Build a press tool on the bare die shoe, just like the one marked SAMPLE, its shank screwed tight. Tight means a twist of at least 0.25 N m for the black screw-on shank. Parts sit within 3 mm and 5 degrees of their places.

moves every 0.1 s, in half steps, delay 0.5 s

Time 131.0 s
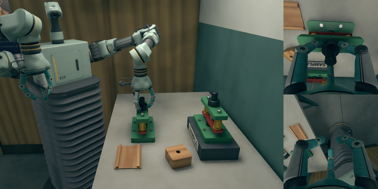C523 R409570418501600500429501570035t500474646i522513647m478513646e340525407 L497607471503600500445502584043t500530646i527485647m475485646e509534539

L499498504500364500500t500501500i501499500
L500498503500362500500t500501500m498500500
L500498503500362500500t500501500
L499498502500362500500m499500500e506524495
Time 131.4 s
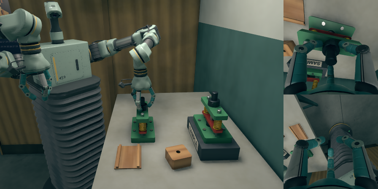C523 R409570418501600500429501570035t500474646i522513647m478513646e340525407 L497607471503600501426502567049t500533646i529484647m473484646e509534539

L498498503500362500500
L500498503500362500500
L500498503500360500500
L500498503500360500500
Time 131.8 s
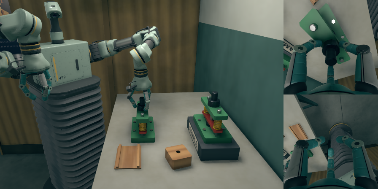C523 R409570418501600500429501570035t500474646i522513647m478513646e340525407 L497607471501600502400501499052t500534646i530483647m471483646e510536538

L499498504500360500500
L498498503500362500500
L498498503501362498500
L499498502500362500500
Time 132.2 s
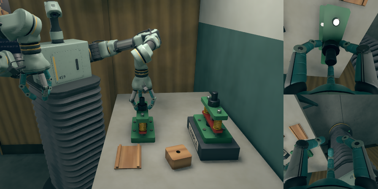C523 R409570418501600500429501570035t500474646i522513647m478513646e340524407 L497607471499600503430501429053t500535646i530483647m470483646e511539538

L500498503500362500500
L499496504500362500500
L499498504500360500500
L498498503500360500500e504534498
